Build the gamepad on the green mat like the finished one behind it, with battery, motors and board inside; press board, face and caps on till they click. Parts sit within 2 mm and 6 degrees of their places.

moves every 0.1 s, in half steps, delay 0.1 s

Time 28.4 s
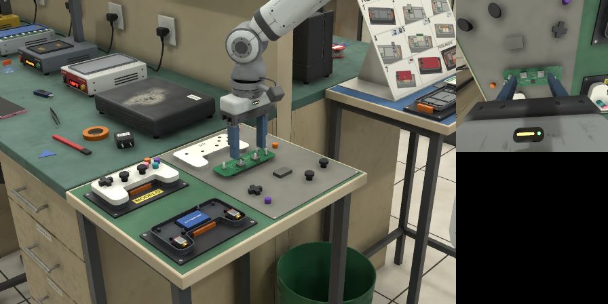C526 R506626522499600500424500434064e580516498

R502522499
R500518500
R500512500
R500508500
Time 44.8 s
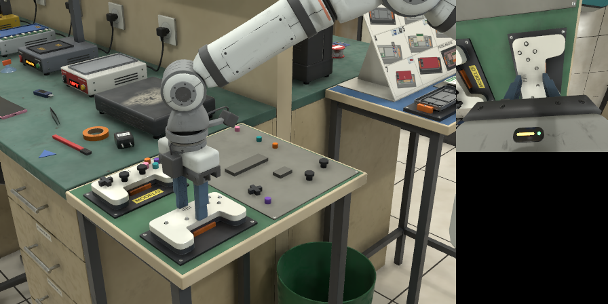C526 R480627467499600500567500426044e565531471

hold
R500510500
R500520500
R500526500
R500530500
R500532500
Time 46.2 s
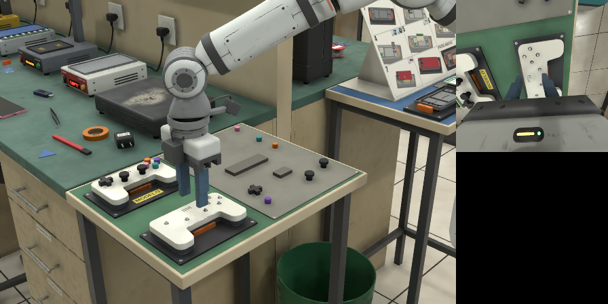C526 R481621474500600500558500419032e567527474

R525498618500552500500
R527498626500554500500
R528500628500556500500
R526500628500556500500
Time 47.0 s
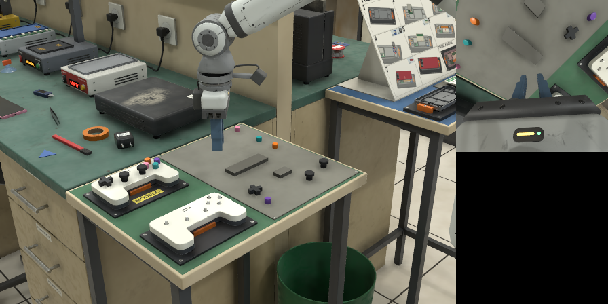C526 R493621530499600499477499403023e573525500

R526500628502556499500
R527502626502556499500
R527504626500556500500
R525510620500554500500
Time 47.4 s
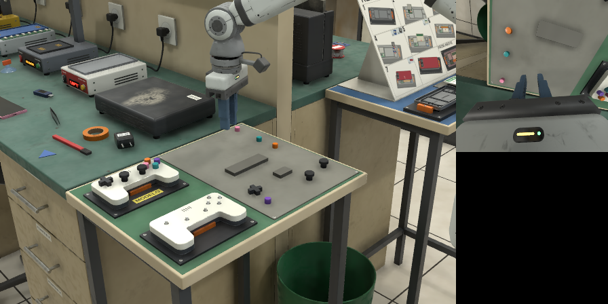C526 R498621554499600500444500417023e575530514

R519526597500544500500
R514538569502530499500
R508534535502516499500
R503524514
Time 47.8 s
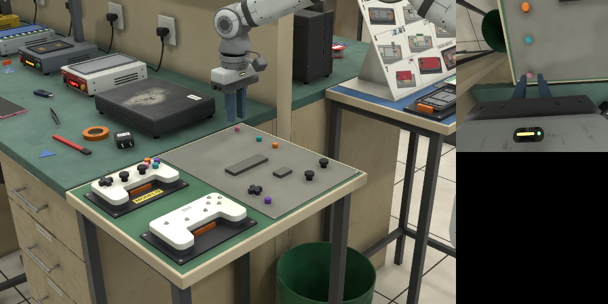C526 R501628570500600500426500433023e575538522

R500512500
hold
hold
hold
hold
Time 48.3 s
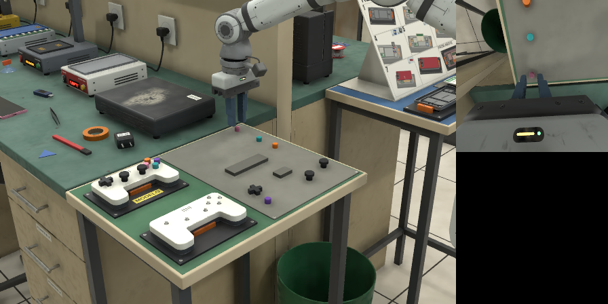C526 R501629570500600500426500433023e574539523

R500506500
R502514499
R502518499
R500514500
R500510500
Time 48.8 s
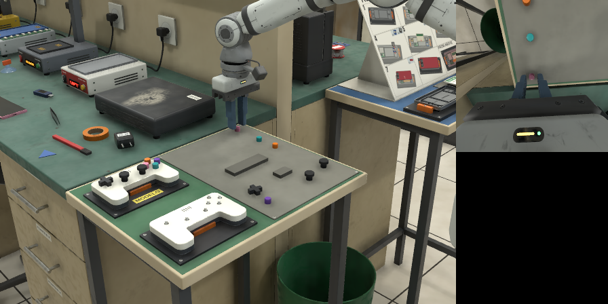C526 R501632570500600500426500433023e574540523

R500506500
hold
R500500500500500500484
hold
hold
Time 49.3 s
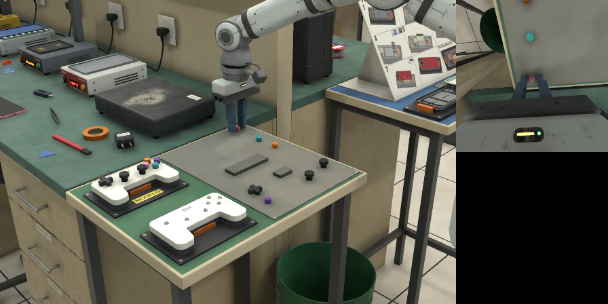C526 R501633570500600500426500433023e574540523

hold
hold
hold
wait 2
R501484496
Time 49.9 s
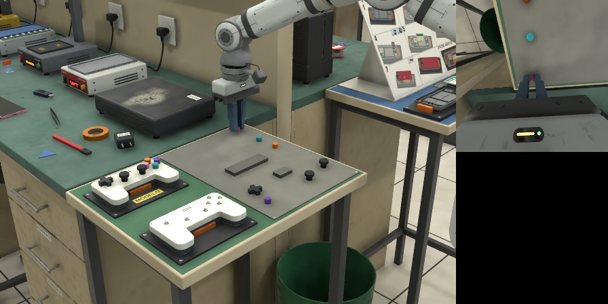C526 R501633570500600500426500433012e574540523

R499464485
R495442460
R489436430
R484450402
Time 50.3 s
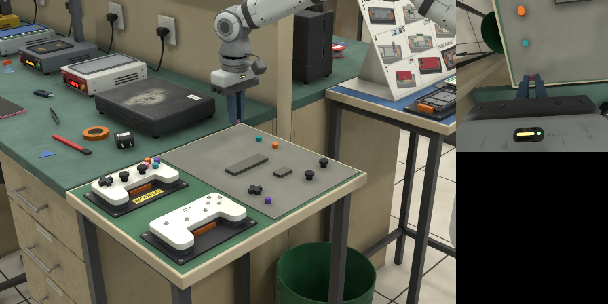C526 R500623562500600500426500433012e575533518

R482474382
R481492373
R481498373
R481500373
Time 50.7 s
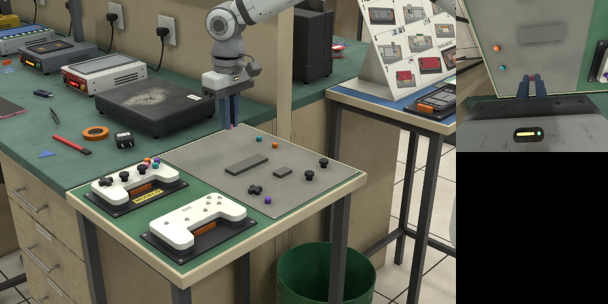C526 R496620537500600501426500433012e575524504

R481500373
R481500373
R481498373
R481498373
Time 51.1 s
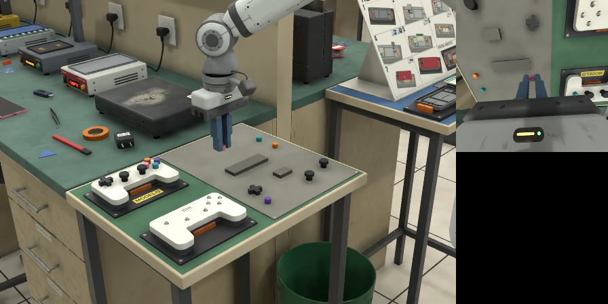C526 R492620510500600500426500433012e573521491

R481500373
R480500376
R482502384
R486508408
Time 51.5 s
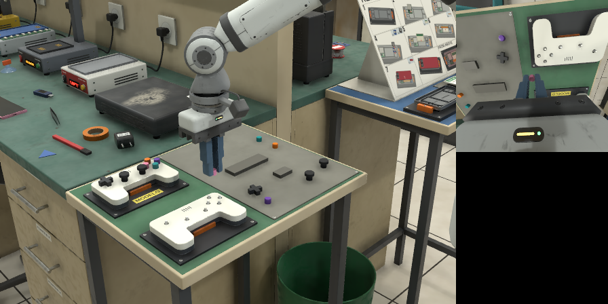C526 R488620484500600500426500433012e571521479

R491514434
R495518466
R498518488
R500512500
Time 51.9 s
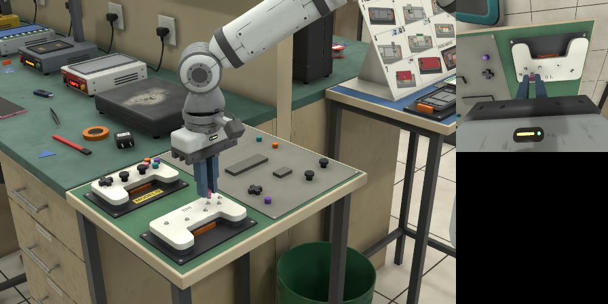C526 R487624475500600500426500433012e570523475

R500506500
hold
R500500500
hold
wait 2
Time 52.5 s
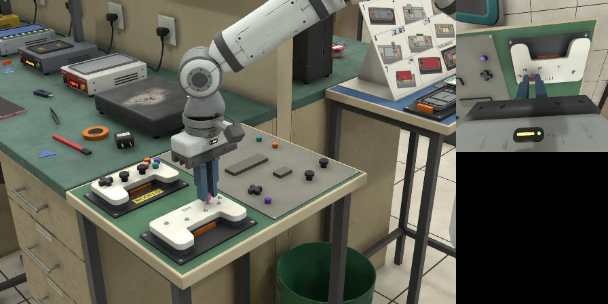C526 R486624475500600500426500433012e569524475

R502502499
R502504499
R502506499
R500508500
R500508500
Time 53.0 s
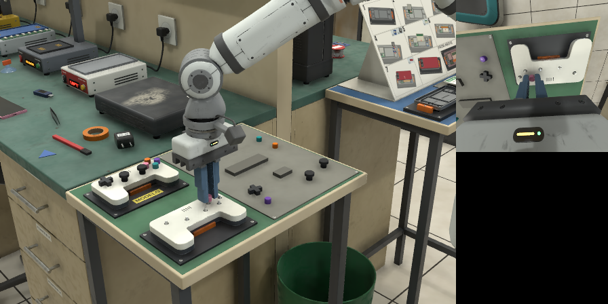C526 R487626475500600500426500433012e569524475

R500506500
hold
hold
R500508500
R500514500
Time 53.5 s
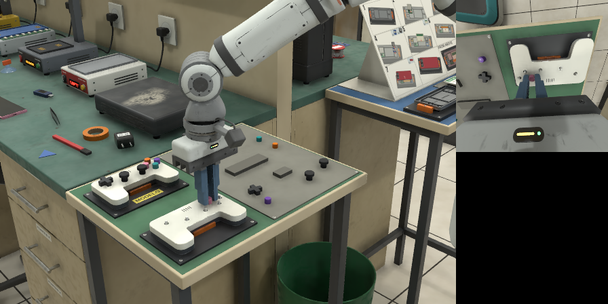C526 R487626475500600500426500433012e569525475

R500518500
R500520500500500500500
hold
hold
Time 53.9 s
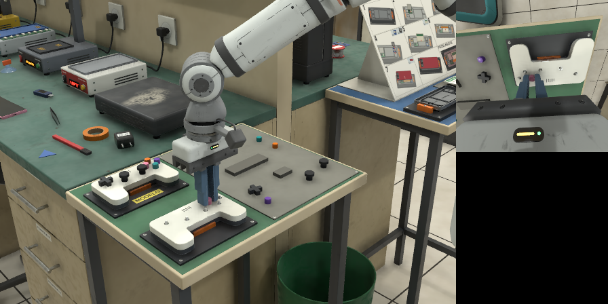C526 R487627475499600500426499433012e569525475

R500510500
R502500499
R500498500
R500496500
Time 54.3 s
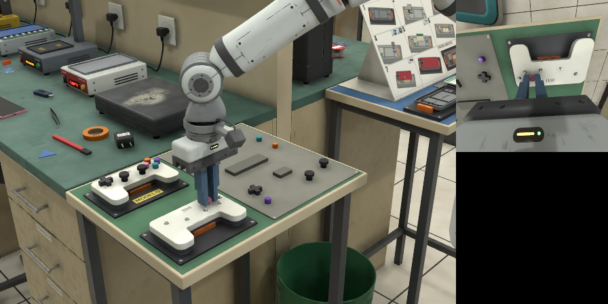C526 R487627475500600500426500433012e569525475

hold
hold
R500496500500500500510
R500496500500500500505
hold
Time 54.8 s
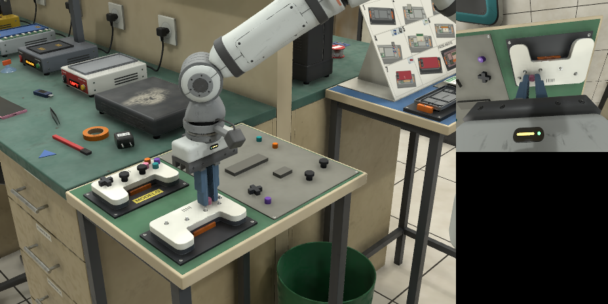C526 R486626475500600500426500433021e569525475

hold
hold
hold
R504486501
R512472504500500500506
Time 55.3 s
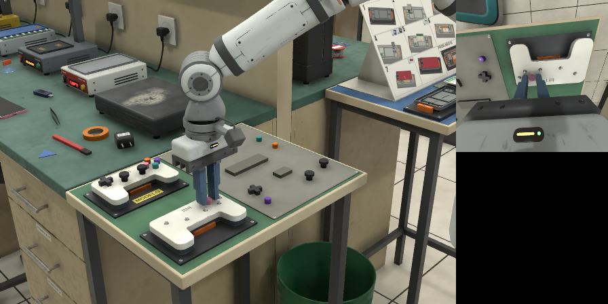C526 R487625475500600500426500433017e569524475

R536472513
R564484523
R592496535
R606506541
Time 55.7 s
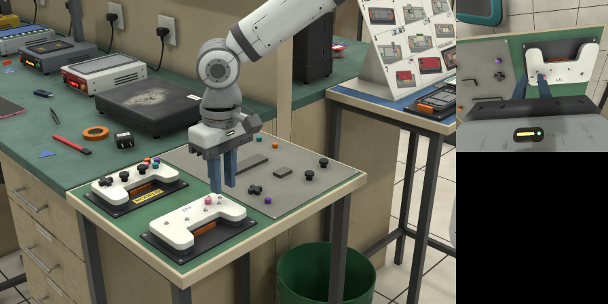C526 R499622480499600500426500433023e578514477

R596522536
R570536527
R537536515
R515526506
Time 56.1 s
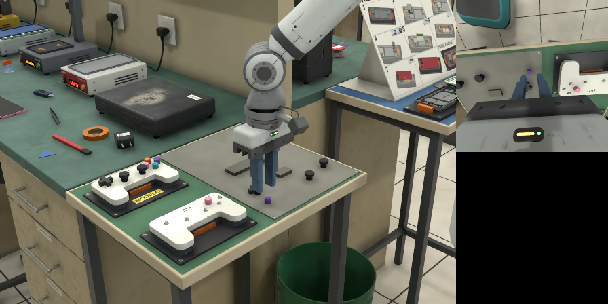C526 R514628486499600500426499433023e584508480

hold
R500504500
hold
hold
hold
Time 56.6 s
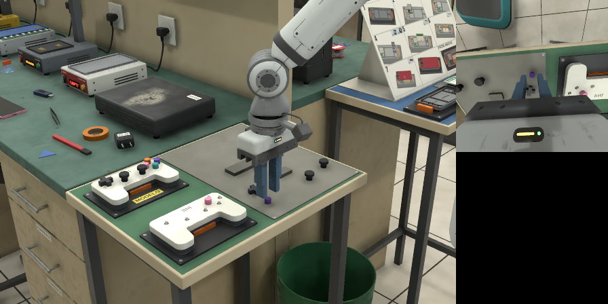C526 R514629486500600500426500433023e583509480

R500508500
R500516500
R499518498
R499514498
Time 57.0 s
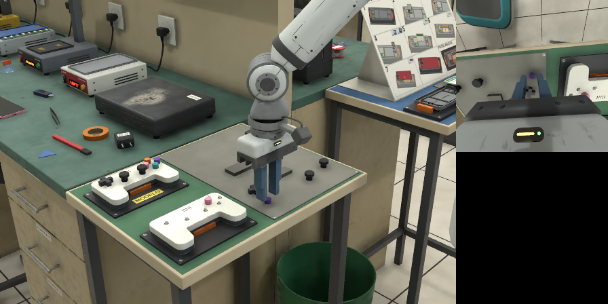C526 R514632486500600500426500433023e582510480

R500510500
hold
R500502500
R500500500501500502484
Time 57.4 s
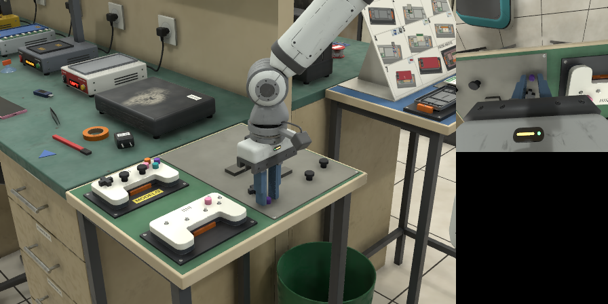C526 R514633486500600500426500433023e581511480

hold
R500500500500500500500
hold
hold
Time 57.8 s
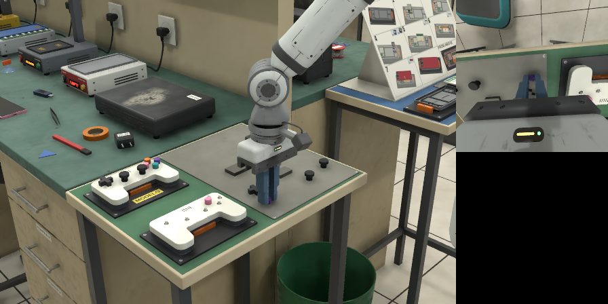C526 R514633486499600500426500433012e581511480

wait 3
R500484500
R496466499
R477446495
R454442488
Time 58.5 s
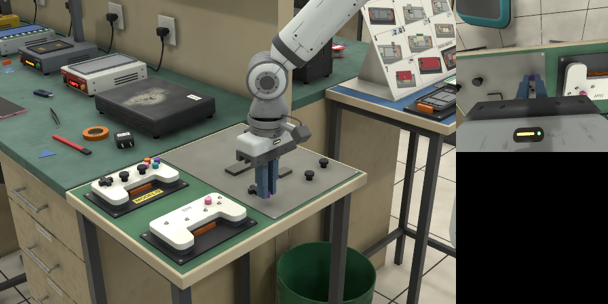C526 R512627485499600500426500433012e583509479

R424456481
R408478476
R417498477
R440508484
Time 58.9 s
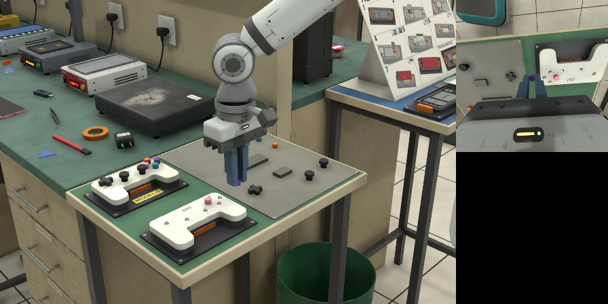C526 R496621481500600500426500433012e576516477

R470514493
R489516497
R497512499
hold
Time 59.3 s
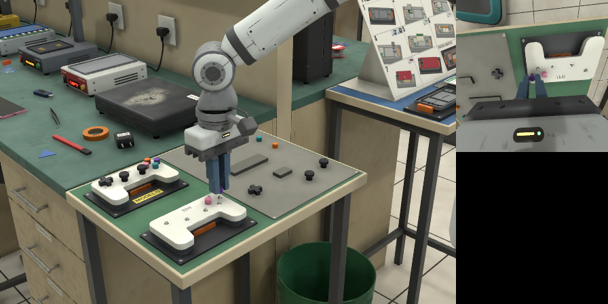C526 R492624480500600500426500433012e573520477

hold
R502500499
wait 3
R500502500
R500506500
R500508500
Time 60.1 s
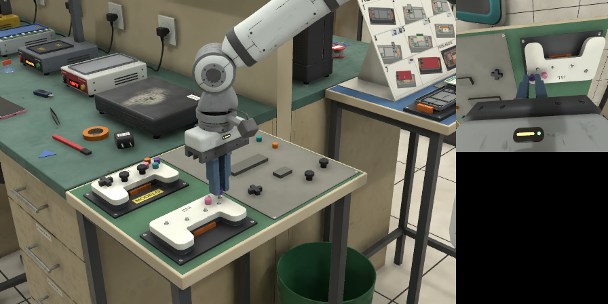C526 R492625480499600500426500433012e572520477

R500508500
R502506499
R502506499
R500504500
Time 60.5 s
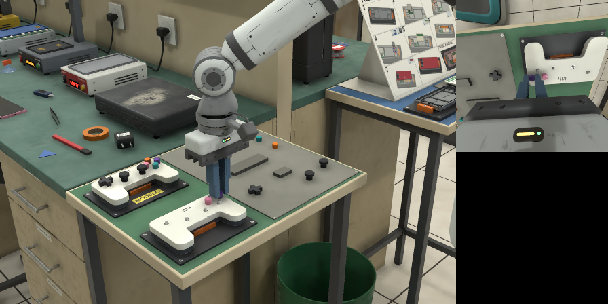C526 R492626480499600500426500433012e572520477

hold
hold
R500508500
R500514500
R500518500
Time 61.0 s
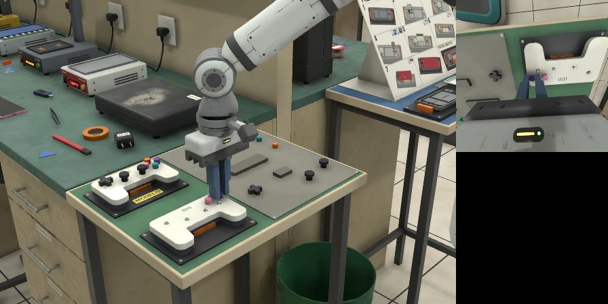C526 R492627480499600500426499433012e572521477

R500520500
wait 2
R500510500
R500500500
R500498500
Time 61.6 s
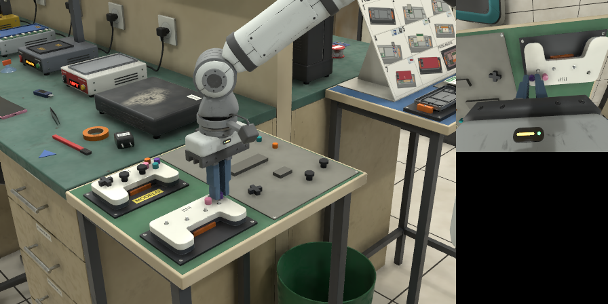C526 R492627480499600500426500433012e572521477

R500496500
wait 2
R500496500500500500510
R500496500500500500505
hold
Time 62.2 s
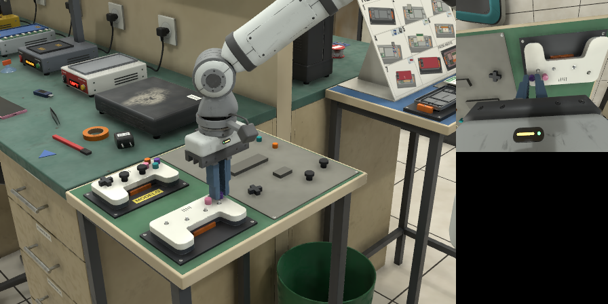C526 R492626480499600500426500433018e572521477

hold
hold
hold
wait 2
R503484503
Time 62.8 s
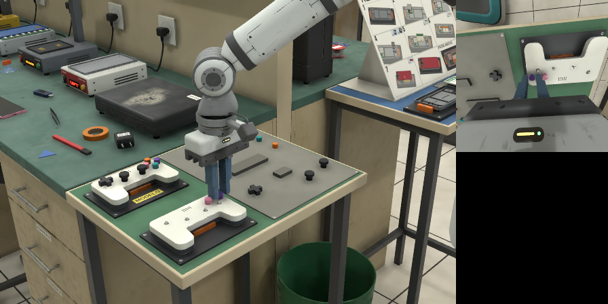C526 R492626480500600500426500433017e572521477

R506468511500500500506
R516466537
R528476566
R542488596
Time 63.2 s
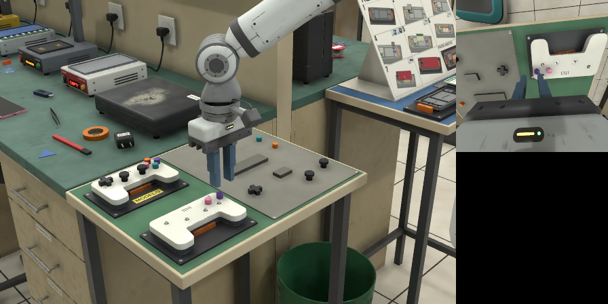C526 R495620487499600500426500433023e576516480

R550494612
R555498621
R554500623
R554500623
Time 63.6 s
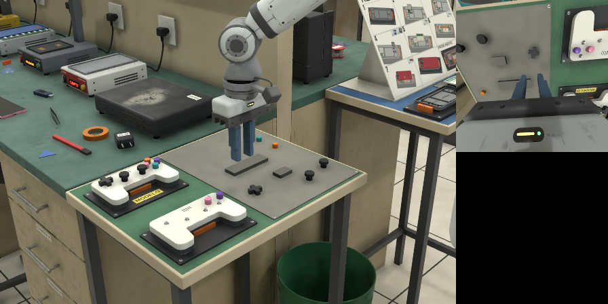C526 R506620512499600500426499433023e582512492

R556502623
R555508621
R551516616
R542530594
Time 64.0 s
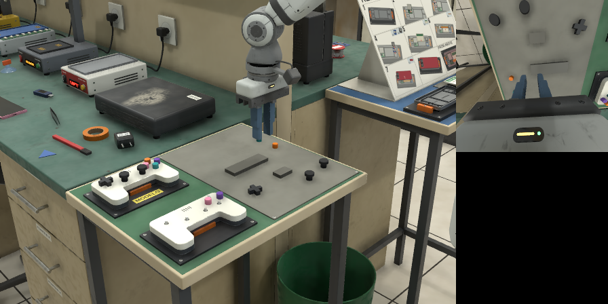C526 R517621537499600500426499433023e587511504

R531542568
R516538537
R507526515
R500512500
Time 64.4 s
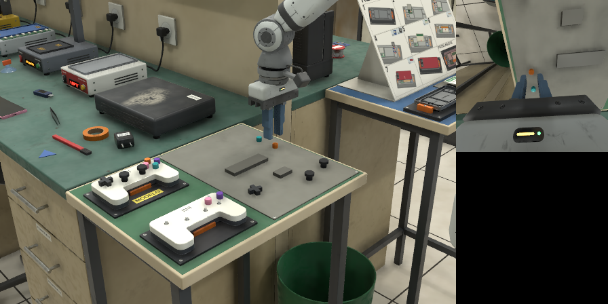C526 R521629546499600500426500433023e586515510

R499504498
hold
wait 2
R500506500
R500514500
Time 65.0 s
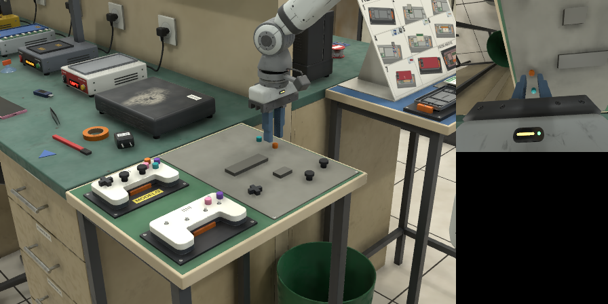C526 R521629546499600500426500433023e586515510

R500518500
R499516498
R499510498
R500506500
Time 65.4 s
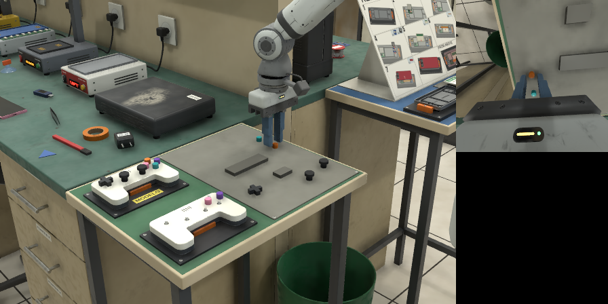C526 R521633546500600500426500433023e585517511

hold
hold
R500498500500500500484
hold
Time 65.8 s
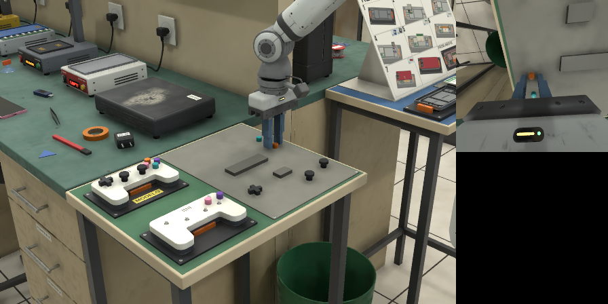C526 R521633546500600500426500433021e584517511

hold
hold
hold
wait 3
R498482494
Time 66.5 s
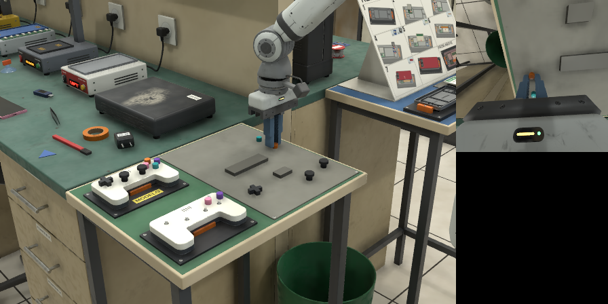C526 R521633546500600500426500433012e585517511

R493462485
R478440459
R462432430
R450448405
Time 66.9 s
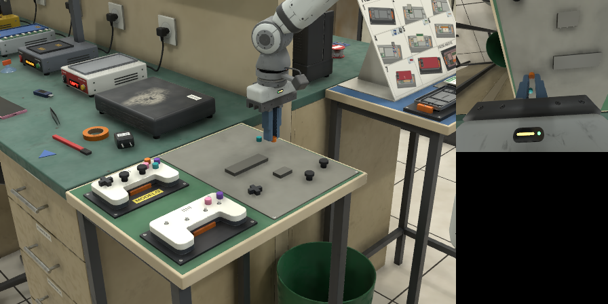C526 R518624541499600501426500433012e586512505

R440474389
R436494382
R436498382
R438500382
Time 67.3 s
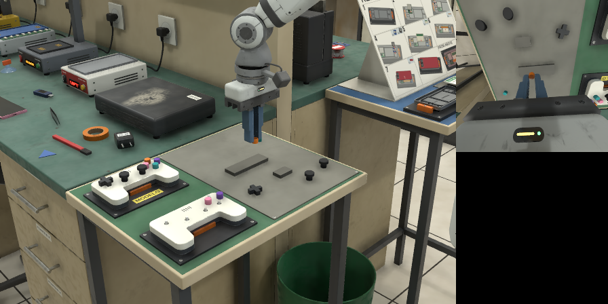C526 R505619518500600501426500433012e581513493

R438500382
R436500384
R440500389
R451510409
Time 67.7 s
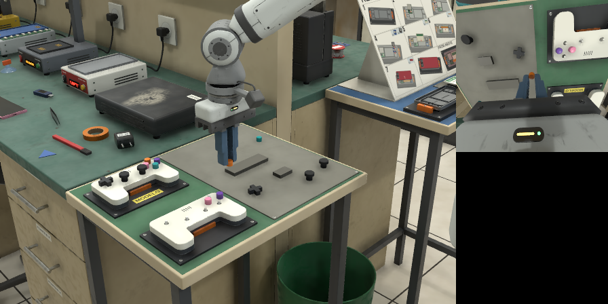C526 R492619493500600501426500433012e574519482

R465518434
R480522465
R492520488
R499514498
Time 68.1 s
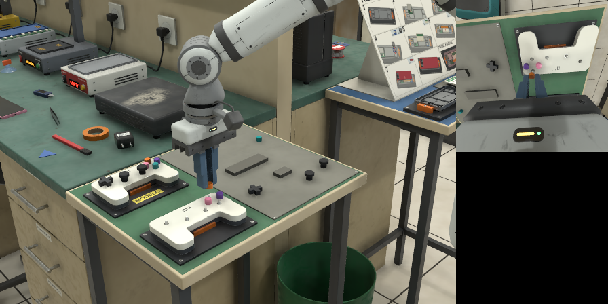C526 R486623481500600500426500433012e569524477

R500506500
hold
hold
R501500502
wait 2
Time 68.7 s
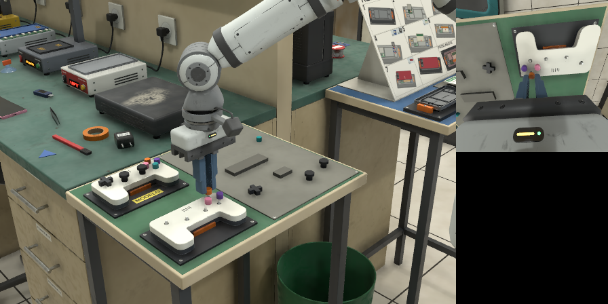C526 R486624481500600500426500433012e569524478

hold
R502502499
R502504499
R500506500
R500508500
R500508500
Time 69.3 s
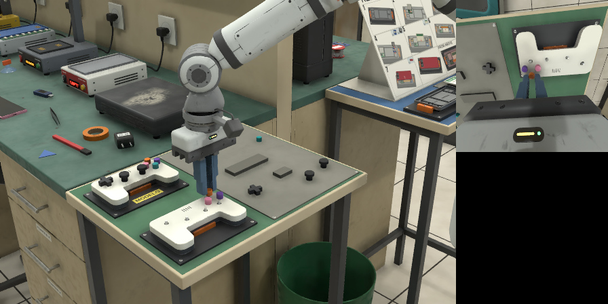C526 R486625481500600500426500433012e569525478

R500506500
hold
hold
R500508500
R500512500
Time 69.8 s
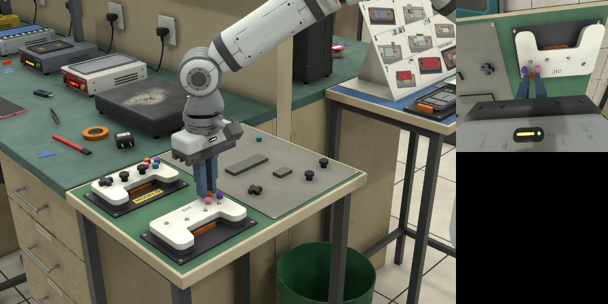C526 R486626481500600500426500433012e568525478

R500516500
R500520500
R501520502
hold
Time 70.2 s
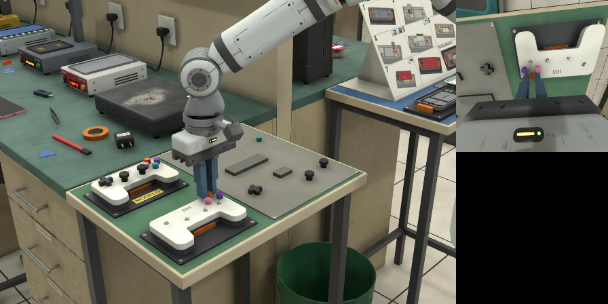C526 R486626481499600500426499433012e568525478

hold
R501510502
R501500502
R501498502
R501496502
